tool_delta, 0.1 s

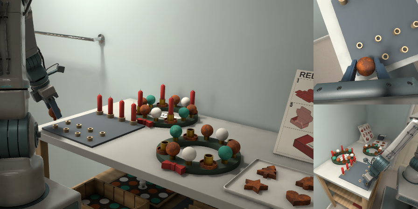R -358 425 1307, 31 92 24, 60 1 -80, 42. Base. Camera 491, 1 28 96, 100 -3 0

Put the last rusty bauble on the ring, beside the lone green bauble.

R523527490500500500496
